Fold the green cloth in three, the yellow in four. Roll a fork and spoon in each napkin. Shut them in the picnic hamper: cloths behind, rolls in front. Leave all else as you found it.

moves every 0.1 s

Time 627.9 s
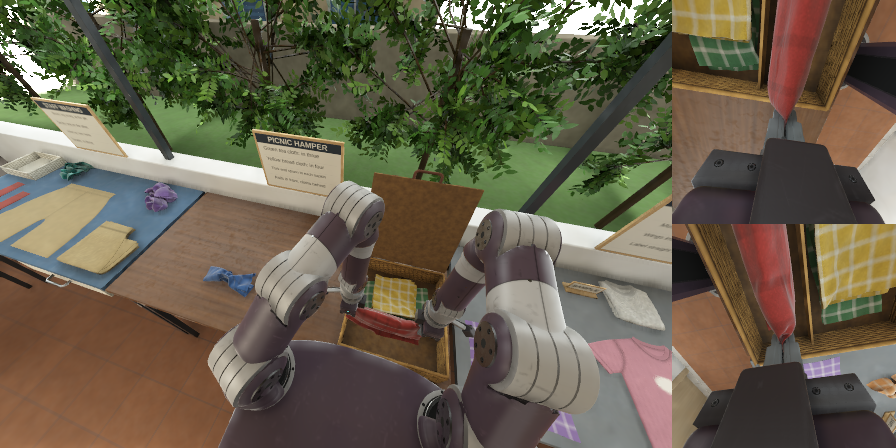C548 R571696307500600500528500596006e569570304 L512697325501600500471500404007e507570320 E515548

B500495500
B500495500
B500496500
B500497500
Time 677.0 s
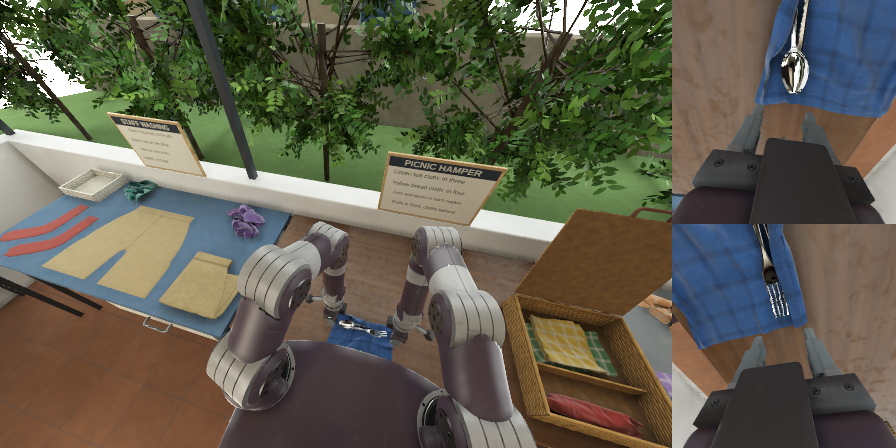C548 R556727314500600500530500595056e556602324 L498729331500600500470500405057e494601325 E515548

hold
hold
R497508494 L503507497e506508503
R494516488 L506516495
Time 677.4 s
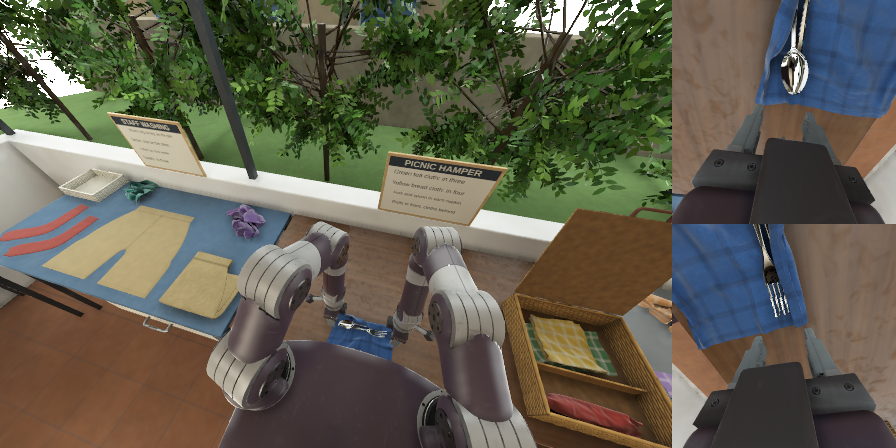C548 R555728313500600500530500595056e556603325 L498729331500600500470500405057e495602326 E515548

R493520487 L506521495
R494520491 L504520497
R497518494 L501518498
R499514497 L500513499
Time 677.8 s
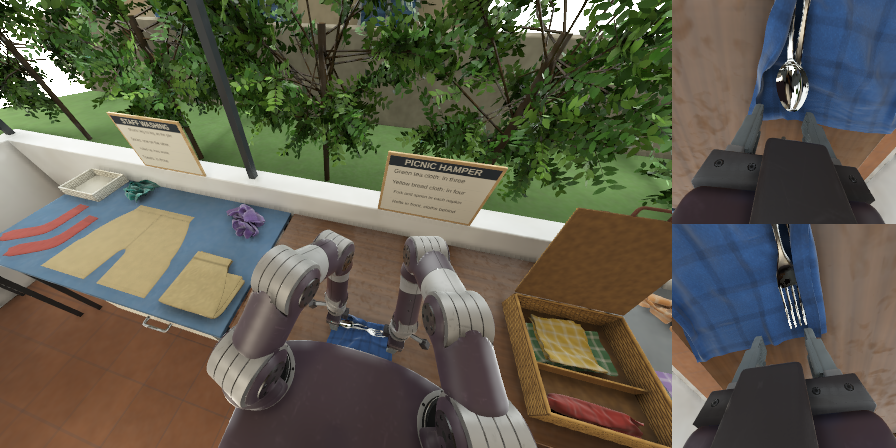C548 R553736309500600500530500595056e553612325 L500738330500600500470500405057e498610326 E515548

R499509499 L500508499
R500505500 L500505500
R502502499 L498503500
R504501498 L496502500
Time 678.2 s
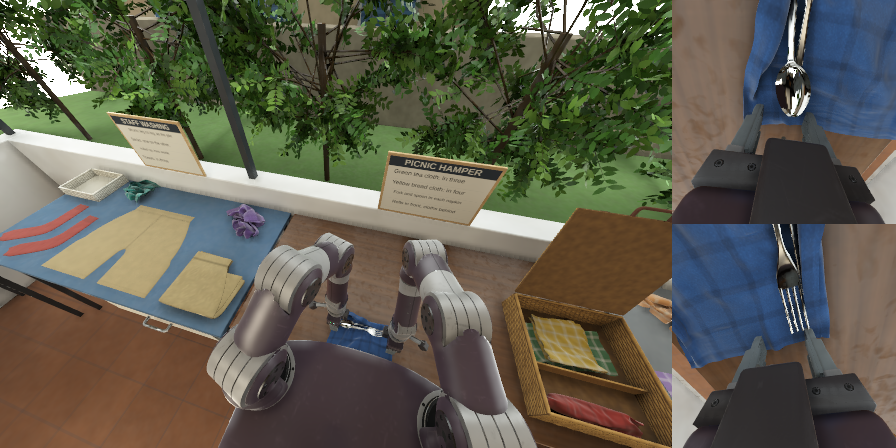C548 R553739310500600500530500595056e553614325 L500740330500600500470500405057e498613326 E515548

R505501497 L494502501
R505501497 L493502502500500500497
R505501497 L493502501500500500490
R505501498 L494502500
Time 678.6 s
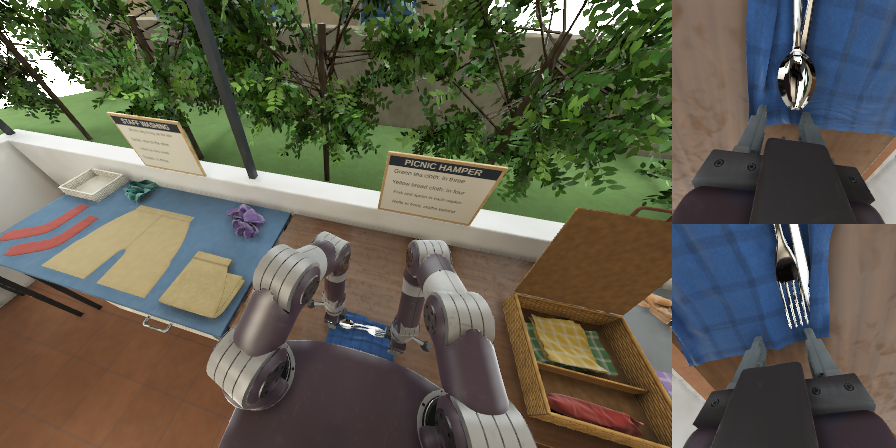C548 R555739309499600500530500595056e556614325 L498740331500600500470500405047e496613328 E515548

R504501498 L495502500501500500510
hold
R501501498
L499502498500500500497
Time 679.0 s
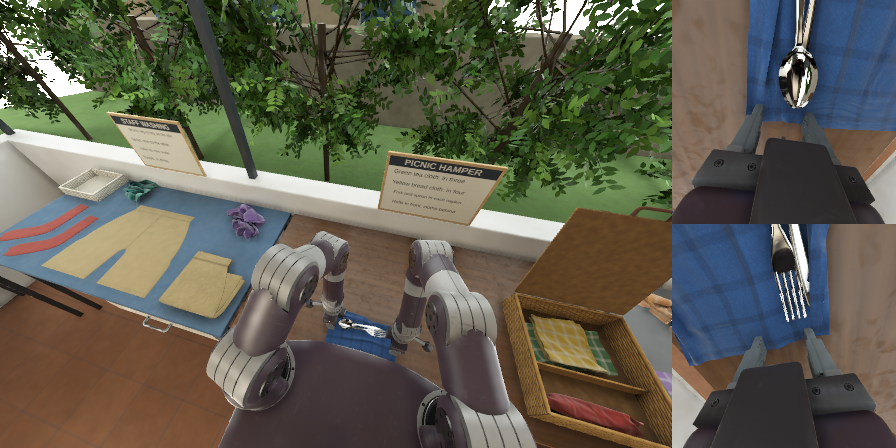C548 R556739309499600500530500595056e557614325 L497740332500600500470500405057e495613328 E515548

L499502498500500500490
L499502499
L499502499500500500509
hold
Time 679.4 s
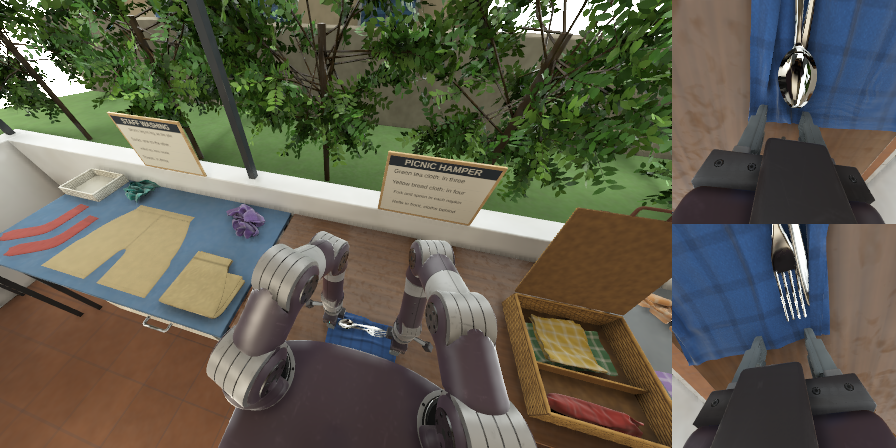C548 R556739309499600500530500595056e557614325 L497740331500600500470500405047e495613328 E515548

hold
hold
hold
hold
hold
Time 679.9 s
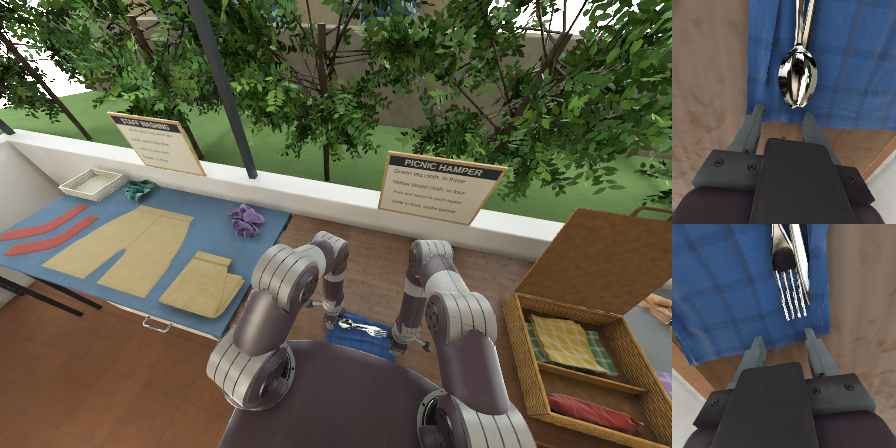C548 R556739309499600500530500595056e557614325 L497740331500600500470500405056e495613328 E515548

hold
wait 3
R500495499 L499495499
R500487501 L500488500
R501476505 L502477502
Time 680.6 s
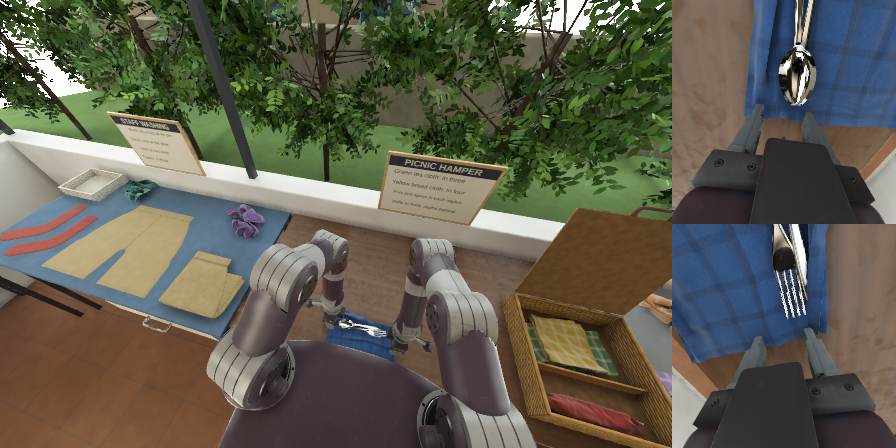C548 R556736308500600500530500595056e557612324 L497738331500600500470500405056e495610327 E515548

R501470510 L505470505
R502473520 L510473514
R502481528500500500488 L514482520500500500488
R502490527 L513490520
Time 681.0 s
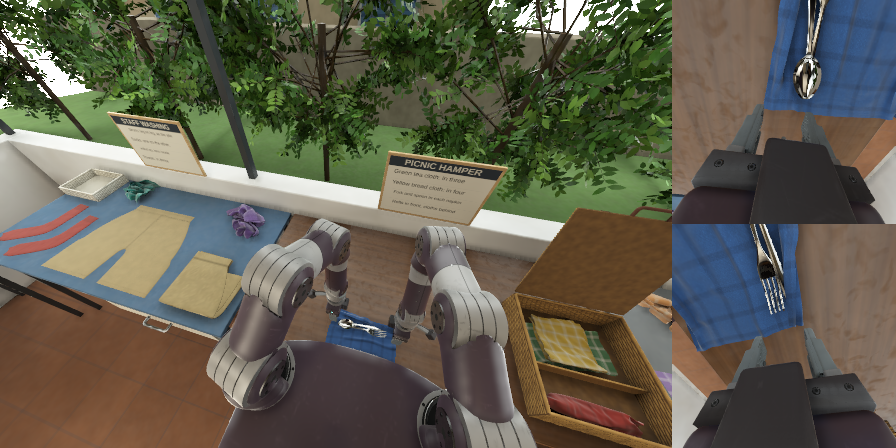C548 R557726316500600500530500595051e558600324 L501728337500600500470500405047e496601328 E515548

R501496519 L510496514500500500500
R500499509 L505499506
hold
hold
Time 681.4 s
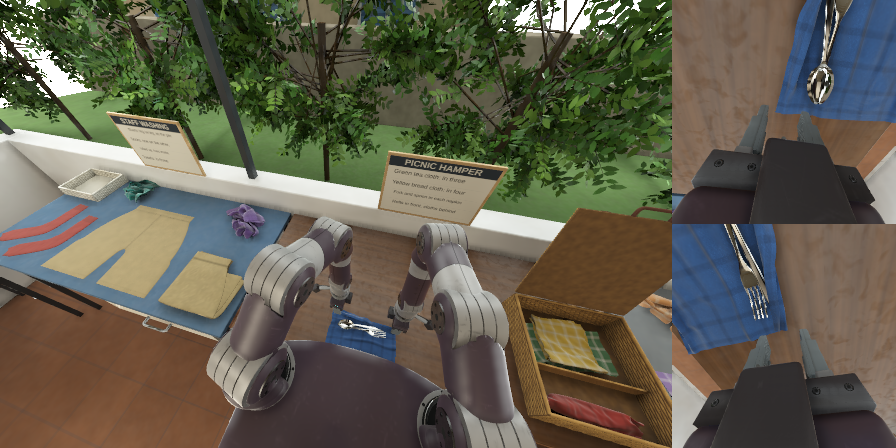C548 R558725321500600500530500595044e557599324 L503727340500600500470500405044e496601328 E515548

hold
hold
hold
hold
